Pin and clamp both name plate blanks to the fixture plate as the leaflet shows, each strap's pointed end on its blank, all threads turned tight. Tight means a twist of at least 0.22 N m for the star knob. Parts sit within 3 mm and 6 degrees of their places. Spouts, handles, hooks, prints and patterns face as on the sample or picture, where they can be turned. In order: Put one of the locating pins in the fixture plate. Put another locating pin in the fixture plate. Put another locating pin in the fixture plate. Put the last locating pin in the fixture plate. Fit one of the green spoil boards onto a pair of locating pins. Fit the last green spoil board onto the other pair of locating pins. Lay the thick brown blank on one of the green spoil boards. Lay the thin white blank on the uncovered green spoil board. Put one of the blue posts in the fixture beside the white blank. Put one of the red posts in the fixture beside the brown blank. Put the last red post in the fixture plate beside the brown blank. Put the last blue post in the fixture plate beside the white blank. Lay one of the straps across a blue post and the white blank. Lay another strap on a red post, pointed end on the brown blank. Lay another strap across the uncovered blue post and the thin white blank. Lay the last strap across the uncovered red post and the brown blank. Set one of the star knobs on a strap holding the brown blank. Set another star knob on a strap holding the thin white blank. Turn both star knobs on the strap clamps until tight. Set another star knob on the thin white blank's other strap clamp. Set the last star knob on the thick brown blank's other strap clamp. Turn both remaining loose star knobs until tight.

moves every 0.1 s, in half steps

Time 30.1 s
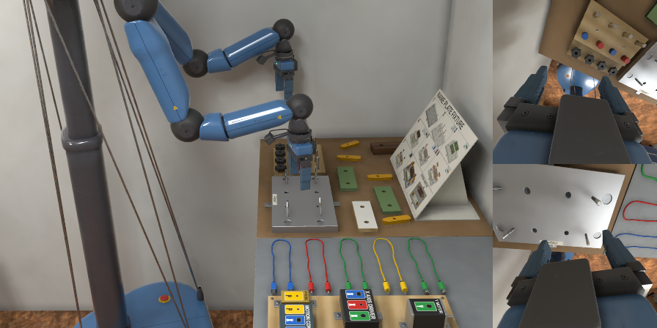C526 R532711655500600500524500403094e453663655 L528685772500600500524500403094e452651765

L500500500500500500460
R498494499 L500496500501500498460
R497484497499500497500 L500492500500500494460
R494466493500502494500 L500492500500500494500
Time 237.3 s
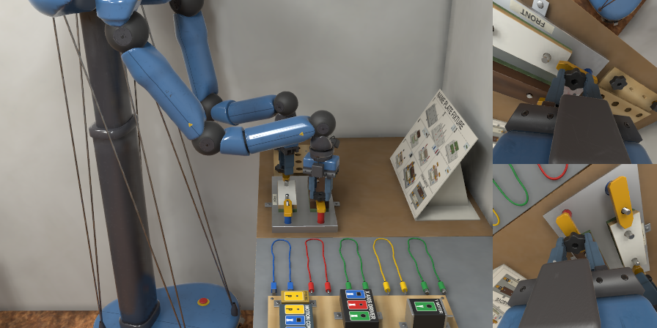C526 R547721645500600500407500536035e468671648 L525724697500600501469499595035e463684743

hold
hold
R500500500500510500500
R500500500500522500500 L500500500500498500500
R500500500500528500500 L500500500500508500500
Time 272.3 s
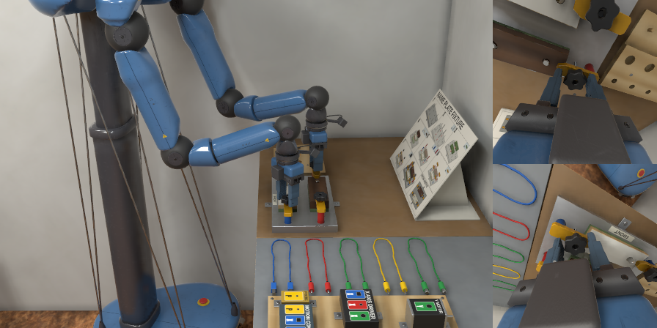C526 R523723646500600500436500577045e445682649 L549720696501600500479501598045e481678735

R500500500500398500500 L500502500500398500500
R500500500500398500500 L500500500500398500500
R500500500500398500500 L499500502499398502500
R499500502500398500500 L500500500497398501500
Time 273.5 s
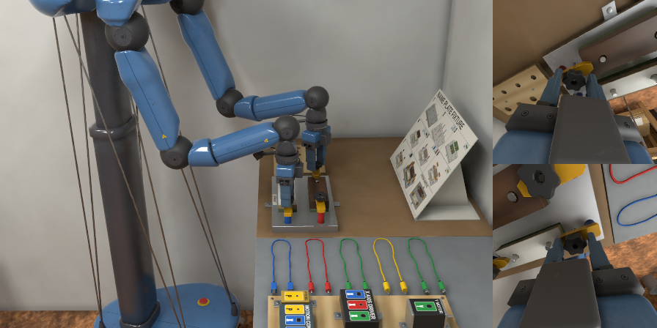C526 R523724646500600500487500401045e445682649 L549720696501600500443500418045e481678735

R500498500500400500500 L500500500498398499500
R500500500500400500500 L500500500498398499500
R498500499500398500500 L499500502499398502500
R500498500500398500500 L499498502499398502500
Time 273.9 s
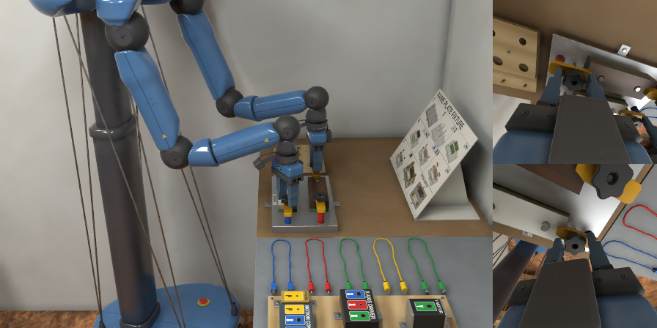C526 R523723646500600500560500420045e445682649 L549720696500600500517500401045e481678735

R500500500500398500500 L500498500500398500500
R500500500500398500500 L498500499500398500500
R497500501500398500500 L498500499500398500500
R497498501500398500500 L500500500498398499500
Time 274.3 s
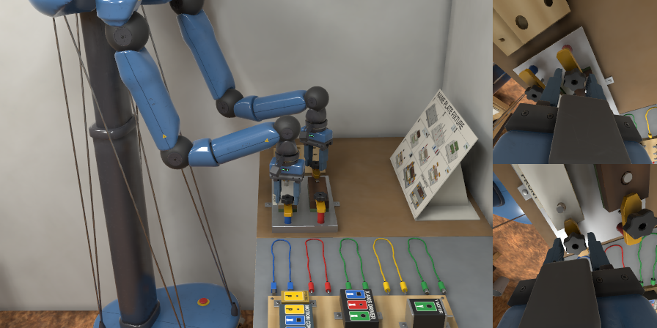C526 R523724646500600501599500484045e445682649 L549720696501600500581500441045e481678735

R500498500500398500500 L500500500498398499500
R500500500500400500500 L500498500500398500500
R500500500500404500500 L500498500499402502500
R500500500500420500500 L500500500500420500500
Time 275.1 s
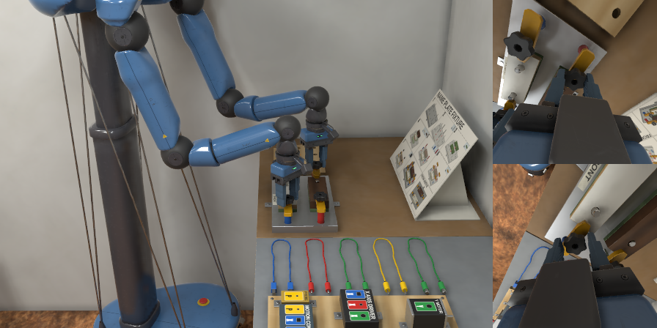C526 R523723646500600501571500571041e445682649 L549720696500600500595500532035e481678735

hold
R498500499
hold
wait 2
R498500499499544502500 L499500502500544500500
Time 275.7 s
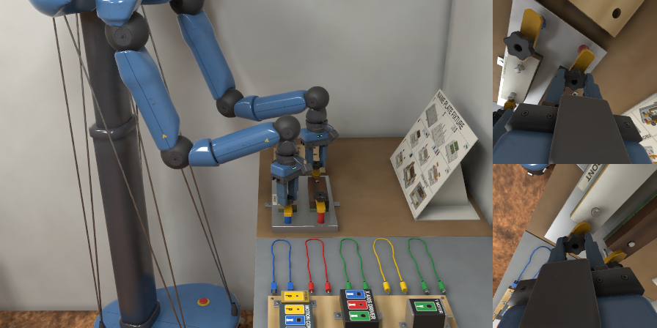C526 R523723646500600501570499571035e445682649 L549720696500600500595500532035e481678735

R498500499499588502500 L499500502500586500500
R498500499500602500500 L500500500500602500500
R498500499499602502500 L500500500500604500500
R498500499499604502500 L500500500501604498500
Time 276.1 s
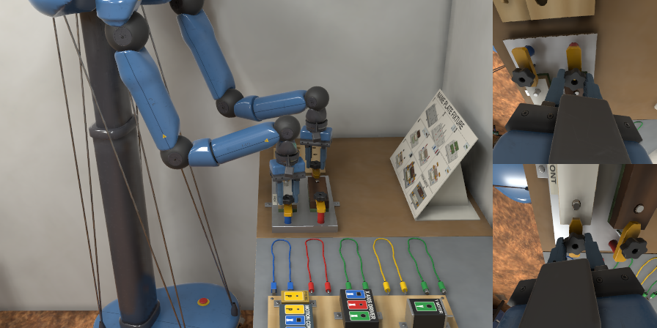C526 R523723646500600500600500509035e445682649 L549720696500600500593500462035e481678735

R498500499500604500500 L500498500501602498500
R498500499499604502500 L500498500500602500500
R498500499499604502500 L502498501501604498500
R498500499500604500500 L502498501501604498500
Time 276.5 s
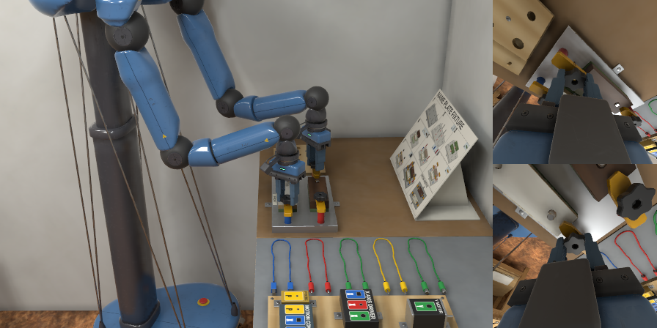C526 R523723646501600500576500435035e445682649 L549720696500600500539500408035e481678736

R498500499500602500500 L503498499501604498500
R498500499500602500500 L503498499501604498500
R498500499502604501500 L503498499501604498500
R498500499502604501500 L503498499501604498500
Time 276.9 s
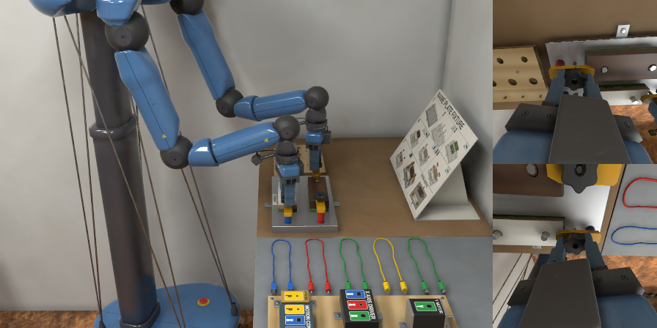C526 R523724646500600500509500400035e445682649 L549720696500600500463500407035e481678736

R498500499500604500500 L501498498501604498500
R498498499500602500500 L501498498501602498500
R498498499502602501500 L501498498501602498500
R498498499500604500500 L501498498499604497500
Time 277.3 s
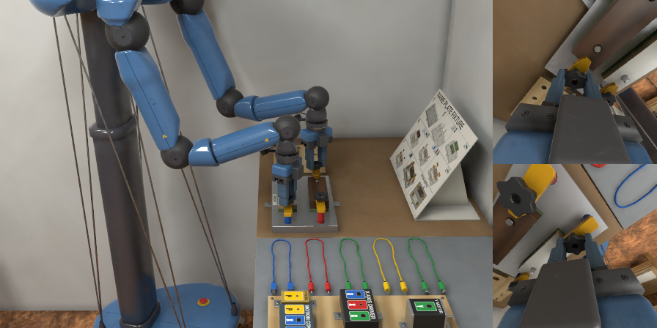C526 R523724646500600499437500423035e445682649 L549720696500600500408500460035e481678736

R498498499500604500500 L502498496499604497500
R498498499500602500500 L502498496499604497500
R498498499500602500500 L499498497499604497500
R498498499500604500500 L499498497499604497500
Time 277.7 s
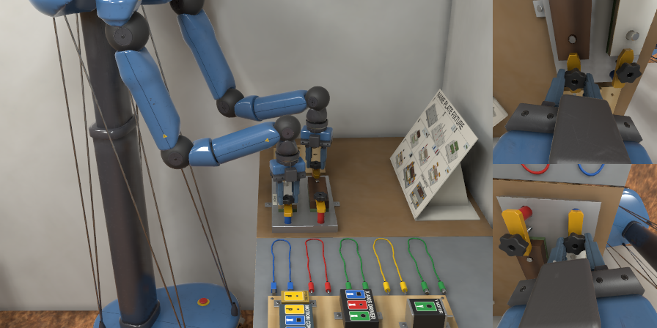C526 R523724646500600500401500490035e445682649 L549721696500600500407500536035e481678735

R498498499500604500500 L499498497499604497500
R498498499500604500500 L499498497499604497500
R498498499500604500500 L499498497499604497500
R498498499500602500500 L499498497499604497500
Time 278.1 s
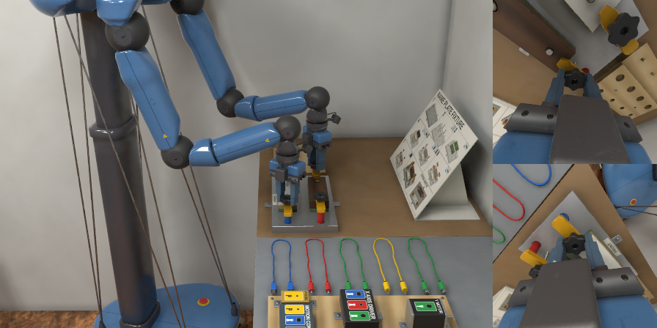C526 R523724646500600500422500563035e445682649 L549721696500600500460500591035e481678735

R498498499500600500500 L499498497498600499500
R498498499500582500500 L498498499498582499500
R498498499500556500510 L498498499498558499510
hold
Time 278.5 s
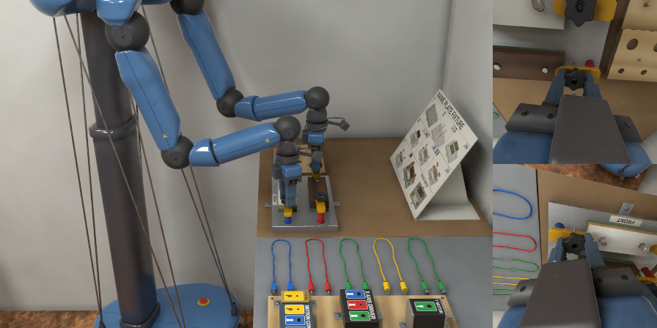C526 R523724646500600500472500596035e445682649 L549721696500600500520500598035e481678735

R498498499500494500500 L498498499498494499500
R498498499500452500500 L498498499498450499500
R500498500500414500500 L498498499500414500500
R500500500500400500500 L500498500499400502500
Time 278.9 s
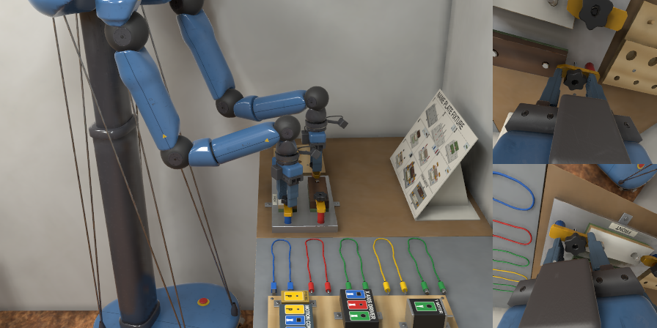C526 R523723646500600500443500582045e445682649 L549720696501600500488500599045e481678735

R500500500500398500500 L500500500499396502500
R500500500500396500500 L500500500500396500500
R500500500500396500500 L500500500500396500500
R499500502500398500500 L499500502498396499500
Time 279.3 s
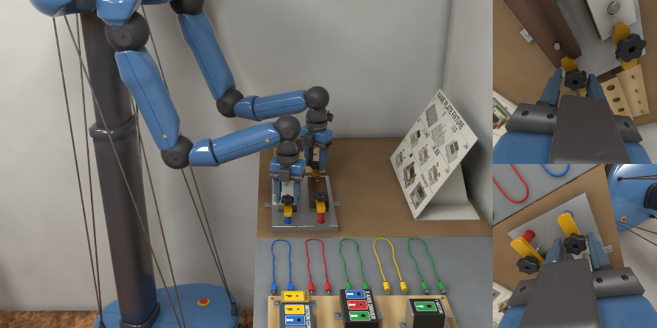C526 R523724646500600500402500519045e445682649 L549720696500600500421500561045e481678735

R499498502500398500500 L499500502500396500500
R500498500500398500500 L498498499500398500500
R500500500500398500500 L501498498500398500500
R500500500500396500500 L500500500499396502500
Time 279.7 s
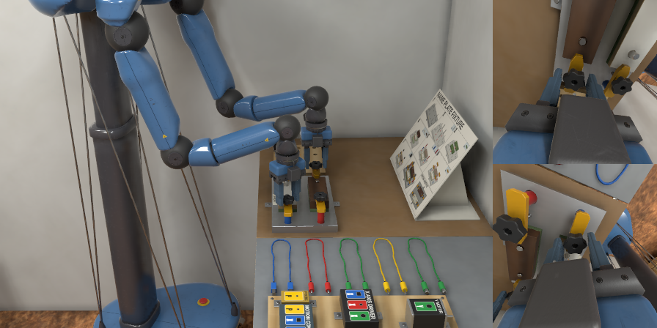C526 R523724646500600500417500445045e445682649 L549720696501600500401501488045e481678735

R500500500500396500500 L500500500497396501500
R500500500500396500500 L500500500498396499500
R498498499500398500500 L499500502500396500500
R498498499500398500500 L498498499500396500500
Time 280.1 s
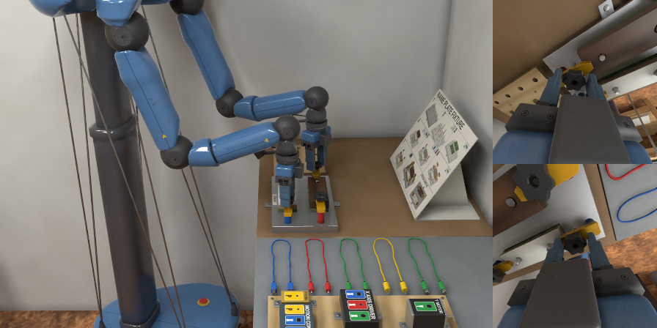C526 R523723646500600500480500402045e445682649 L549720696501600499438500421045e481678736

R500500500500396500500 L498498499499396502500
R500500500500398500500 L500500500499398502500
R500500500500398500500 L502500501500396500500
R500500500500398500500 L500500500500396500500
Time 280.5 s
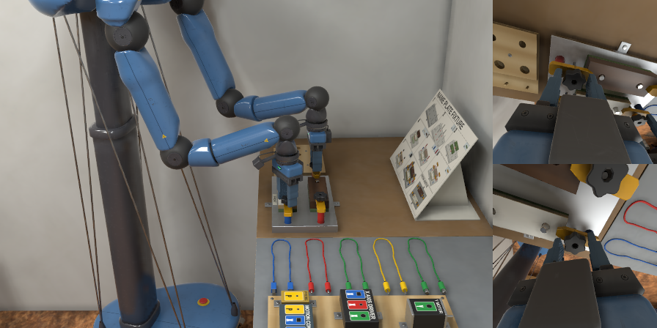C526 R523724646500600500554500416045e445682649 L549720696501600500512500401045e481678735

R500498500500396500500 L498498499498396499500
R500498500500396500500 L500498500498398499500
R500500500500398500500 L500500500500398500500
R499500502500398500500 L500500500499396502500
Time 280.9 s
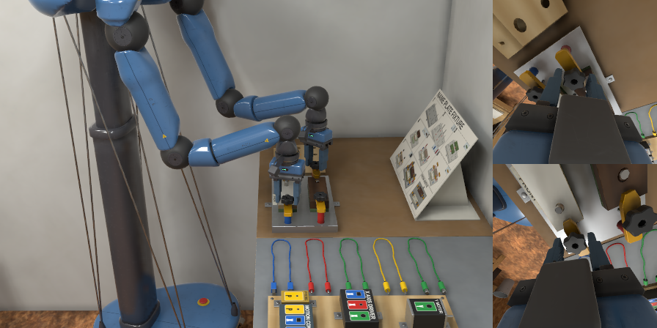C526 R523724646500600501598500479045e445682649 L549720696501600500578499438045e481678735

R500500500500398500500 L500500500499396502500
R500498500500396500500 L499500502500396500500
R498498499500400500500 L499500502500400500500
R498500499500420500500 L498498499500420500500
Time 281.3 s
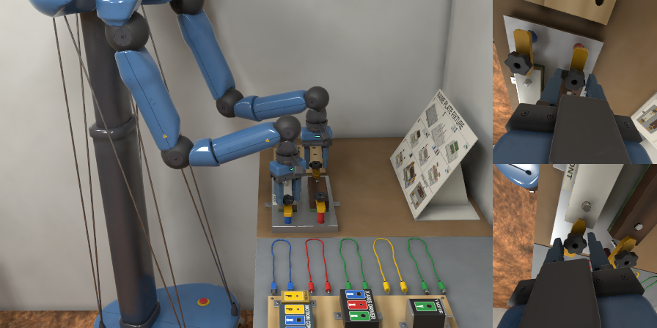C526 R523723646500600500585500553045e445682649 L549720696500600500599500511045e481678735

R500500500500444500480 L500498500500444500480
R500500500501468498500 L500500500500468500500
R499500502501486498500 L500500500500486500500
R500500500500496500500
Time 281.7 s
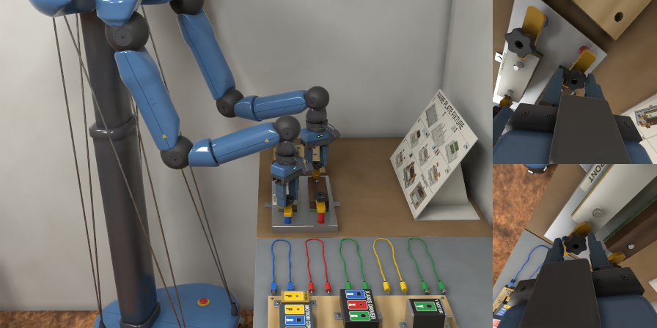C526 R523724646500600501567499575045e445682649 L549720696500600500592500538036e481678735

R500498500 L500498500500498500500
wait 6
R498496499
hold
hold
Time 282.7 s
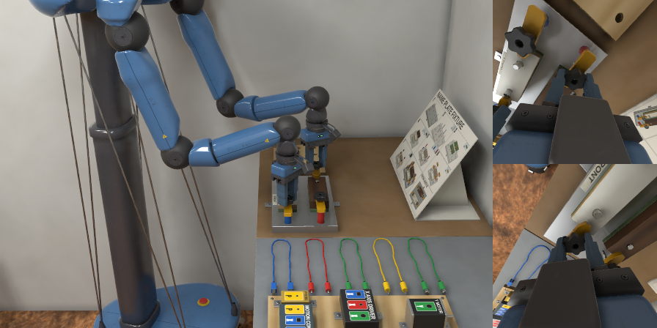C526 R523724646500600501566500575035e445682649 L549720696500600500592500539035e481678735

R498496499500544500500 L500498500500544500500
R498496499500588500500 L500498500500588500500
R498496499500602500500 L500498500501604498500
R498496499500604500500 L500498500501606498500
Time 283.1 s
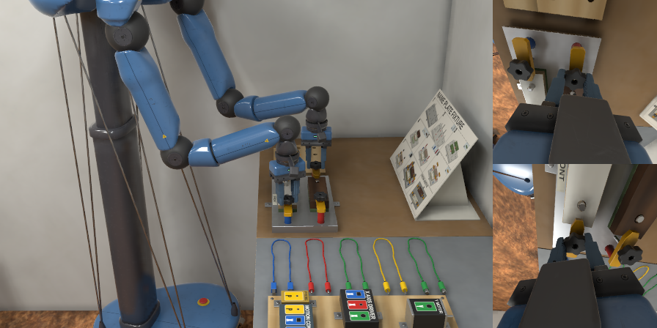C526 R523724646500600501597500524035e445682649 L549720696500600500598500479035e481678735

R498496499499606502500 L500498500501606498500
R498496499499606502500 L500498500501606498500
R498496499499606502500 L500498500501606498500
R498496499499604502500 L500498500499606497500
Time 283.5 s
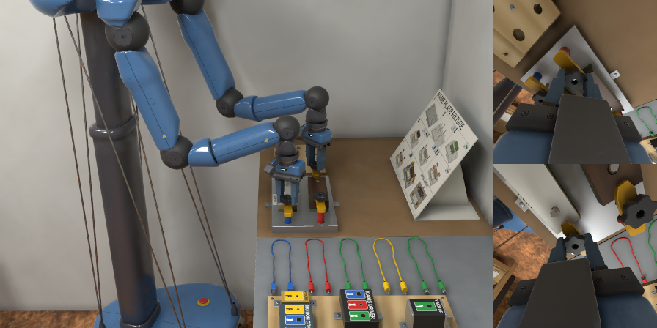C526 R523724646501600500585500447035e445682649 L549720696500600500553500415035e481678735

R498496499499604502500 L500498500499604497500
R498496499499604502500 L501498498499604497500
R498496499500604500500 L501498498499606497500
R498496499500604500500 L501498498499606497500
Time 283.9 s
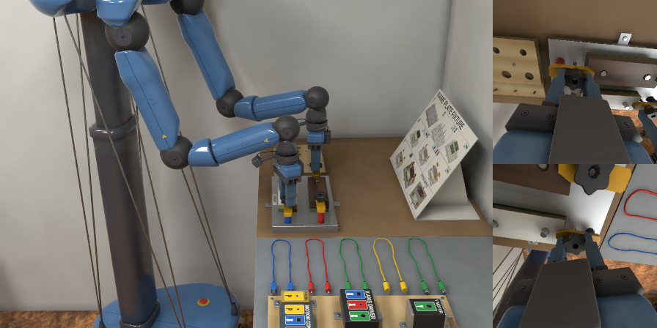C526 R523724646501600500523500403035e445682649 L549720696500600500476500403035e481678735

R498496499502606501500 L501498498499606497500
R498496499502604501500 L501498498499604497500
R498496499502604501500 L501498498499604497500
R498496499502604501500 L501498498499606497500
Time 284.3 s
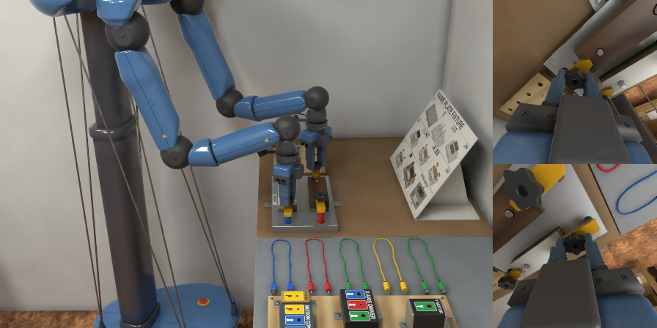C526 R523724646500600499447500415035e445682649 L549721696500600500414500449035e481678736

R498496499502604501500 L501498498500606500500
R498496499500604500500 L501498498500604500500
R498496499500604500500 L501498498499604497500
R498494499500604500500 L499498497499606497500
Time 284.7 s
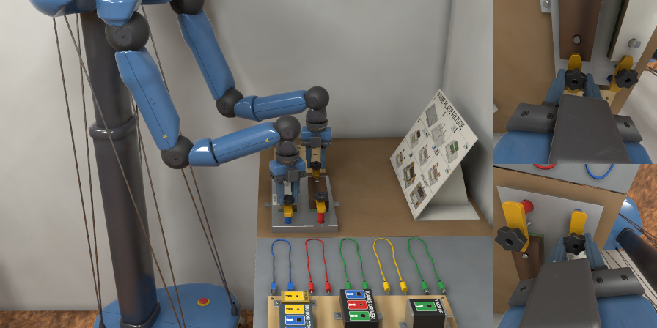C526 R523724646500600499402500478035e445682649 L549721696500600500403500525035e481678736

R498494499500604500500 L499498497501606498500
R498494499500606500500 L499498497501606498500
R498494499500604500500 L499498497501604498500
R498494499500604500500 L499498497501604498500
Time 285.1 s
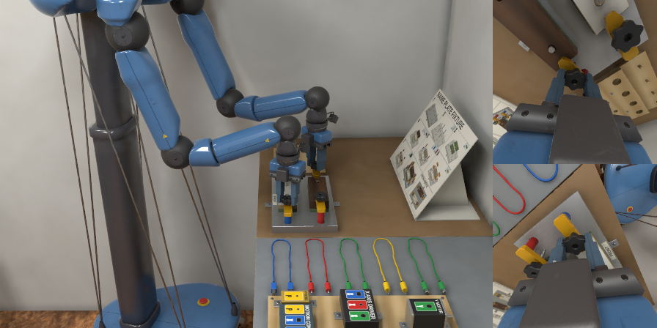C526 R523724646499600500416500554035e445682649 L549721696500600500450500587035e481678735

R498494499500604500500 L499498497498606499500
R498494499500602500500 L499496497498602499500
R498494499500582500500 L498496499501582498500
R498494499500558500510 L498496499500560500510
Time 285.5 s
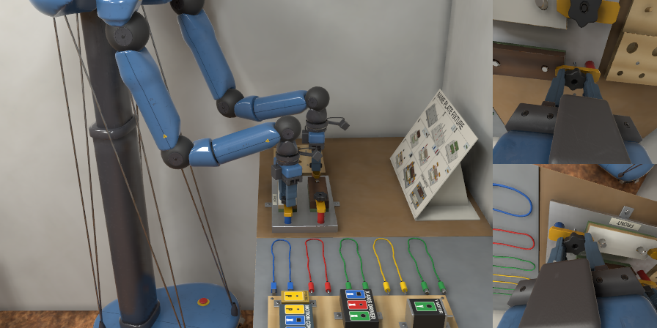C526 R523724646499600500467500595035e445682649 L549721696500600500516500599035e481678735

L498496499498526499500
R498494499500494500500 L498496499499492497500
R498494499500448500500 L498498499500448500500
R498496499500408500500 L498500499499410502500
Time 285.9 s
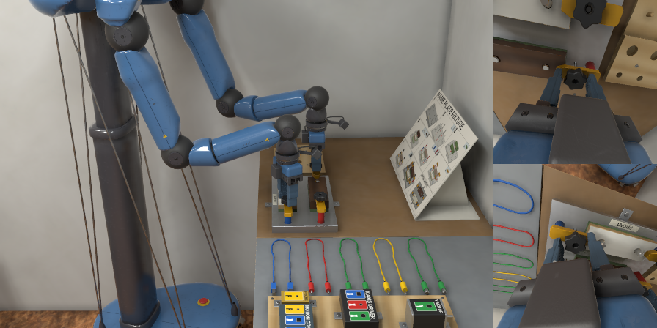C526 R523723646500600500450500587045e445682649 L549720696500600500496500600045e481678735

R498500499500392500500 L500500500500394500500
R499502502500390500500 L500500500500390500500
R499502502500390500500 L500500500500390500500
R500500500500390500500 L499500502500390500500
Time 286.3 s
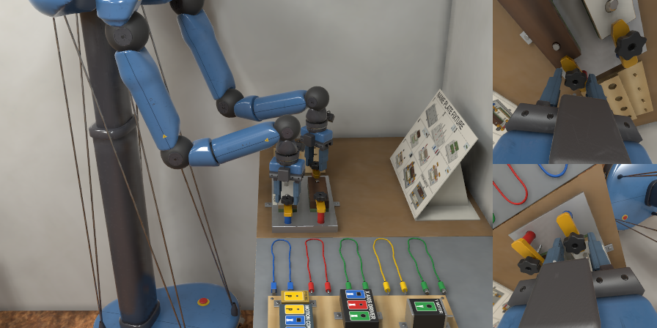C526 R523723646500600500402500521045e445682649 L549720696501600500424501565045e481678735

R498498499500390500500 L497500501498390499500
R498498499500390500500 L498498499497390501500
R500500500500390500500 L500498500499392502500
R500500500500390500500 L500498500500390500500
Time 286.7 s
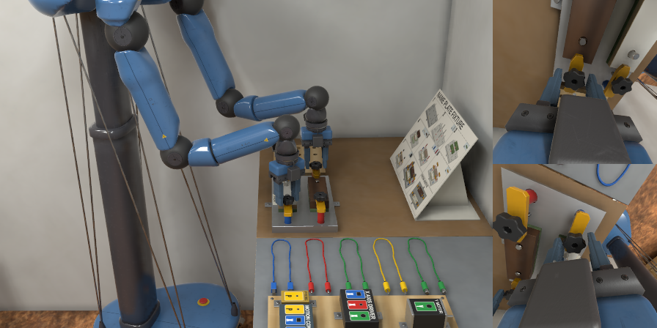C526 R523723646500600500419500442045e445682649 L549720696501600499401501487045e481678735

R500500500500390500500 L500500500500390500500
R500498500500392500500 L500500500499390502500
R500498500500392500500 L500500500499390502500
R499498502500390500500 L500500500500390500500
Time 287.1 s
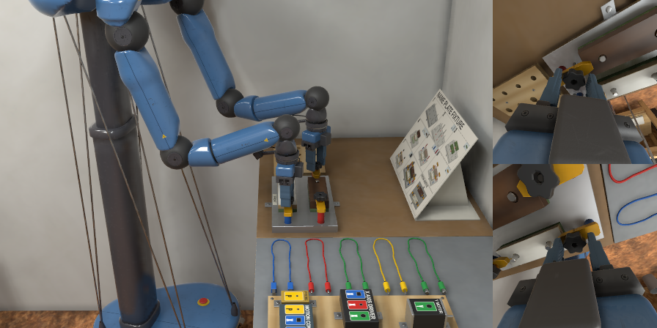C526 R523723646500600500487500401045e445682649 L549720696500600500443500418045e481678735

R499500502500390500500 L500498500500390500500
R500500500500390500500 L500498500498390499500
R500500500500390500500 L500500500498390499500
R500500500500390500500 L497500501499392502500
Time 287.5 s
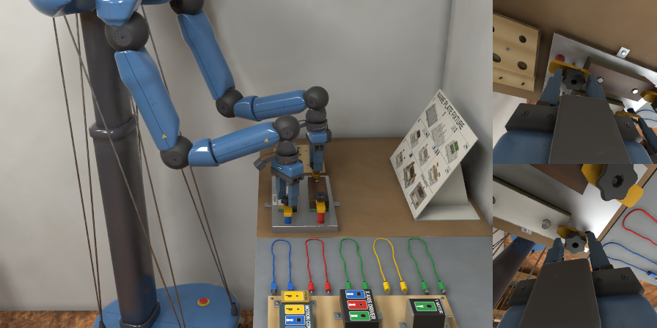C526 R523723646500600500565500424045e445682649 L549720696501600500522499402045e481678736

R500500500500390500500 L497498501499392502500
R500498500500390500500 L500498500500390500500
R498498499498390499500 L500500500500390500500
R498500499498390499500 L500500500500390500500
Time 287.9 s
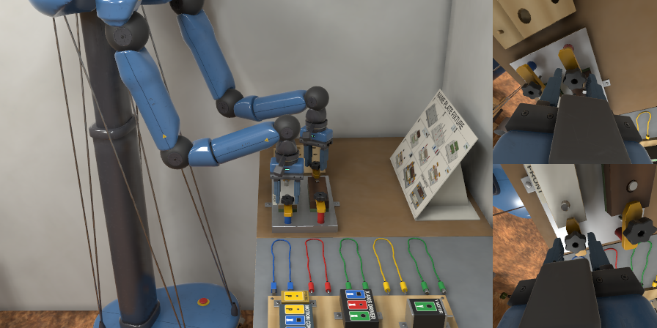C526 R523723646500600500600500497045e445682649 L549720696500600500587500450045e481678735

R500500500500392500500 L500500500500390500500
R500498500500394500500 L500498500498394499500
R500500500500416500500 L500500500498416499500
R499500502500442500480 L500500500500442500480
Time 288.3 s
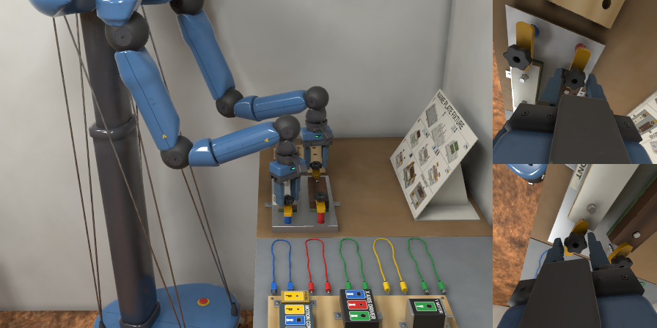C526 R523723646500600500579500562045e445682649 L549720696501600500598499518045e481678735

R499498502500468500500 L500500500500468500500
R500498500500486500500 L500498500500486500500
hold
R498500499
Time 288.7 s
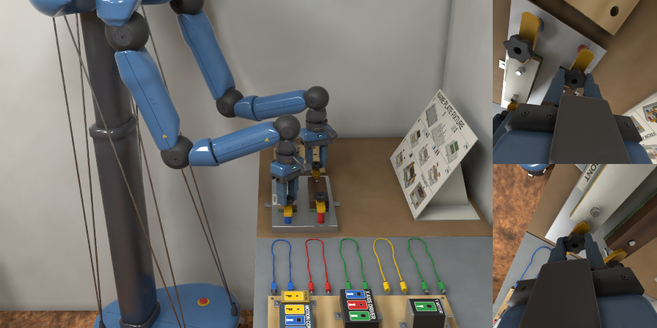C526 R523723646500600500572500570035e445682649 L549720696501600500596499528035e481678735

R498500499500500500500
hold
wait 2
R498500499500540500500 L500500500500544500500
R498500499500582500500 L500500500500586500500
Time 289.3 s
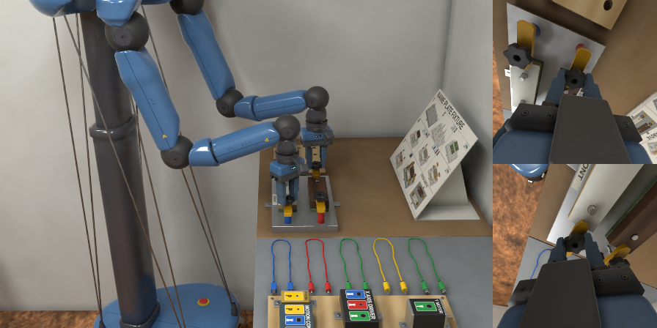C526 R523723646500600500584500554035e445682649 L549720696500600500600500506035e481678735

R498500499500596500500 L500500500500602500500
R498500499500598500500 L500500500501604498500
R498500499500598500500 L500500500501604498500
R498500499500598500500 L500500500501602498500
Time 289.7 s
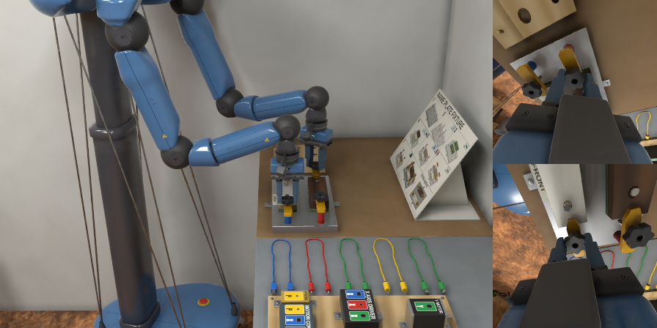C526 R523723646500600500599500485035e445682649 L549720696500600500575500434035e481678735

R498500499500598500500 L500500500501602498500
R498500499500598500500 L500500500501604498500
R498500499500598500500 L500500500501604498500
R496500498500600500500 L501500498501604498500
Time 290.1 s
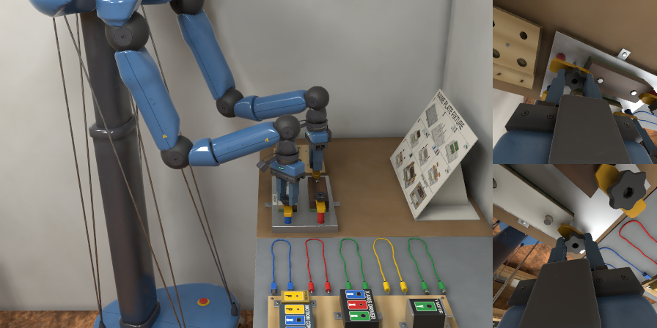C526 R523723646500600500563500423035e445682649 L549720696500600500507500400035e481678735

R496500498500598500500 L501498498501602498500
R496500498500598500500 L501498498499604497500
R496500498500598500500 L501498498499604497500
R496500498500598500500 L501498498499604497500
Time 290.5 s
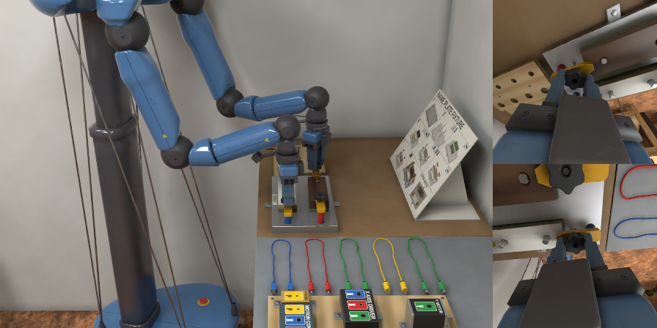C526 R523723646500600500496500400035e445682649 L549720696500600500435500424035e481678735

R496500498500600500500 L501498498499604497500
R496500498500600500500 L501498498499604497500
R498500499500598500500 L501498498499604497500
R497498501500596500500 L501498498499600497500
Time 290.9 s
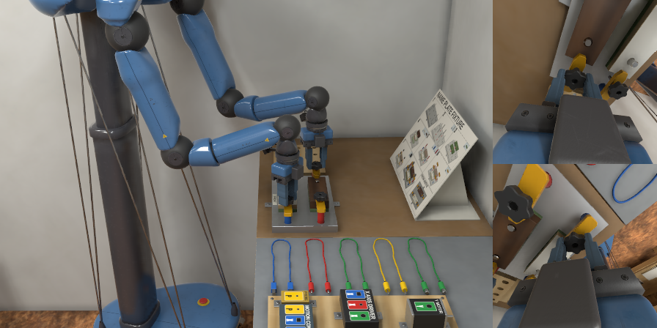C526 R523723646500600500430500429035e445682649 L549720696500600500400500492035e481678735

R497498501500584500500 L499498497499586497500
R497498501500572500500 L499498497499572497500
R497498501500566500500 L499498497498566499500
R497498501500564500500 L499498497498566499500
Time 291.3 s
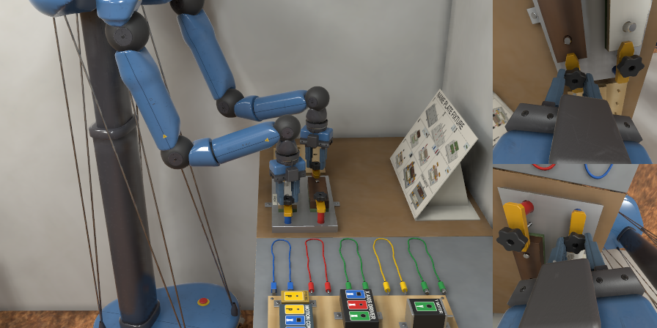C526 R523723646500600500403500476035e445682649 L549720696500600500411500546035e481678735

R497498501500564500500 L499498497498566499500
R497498501500566500500 L499498497498564499500
R497498501500566500500 L499498497498564499500
R498498499500566500500 L499498497498566499500
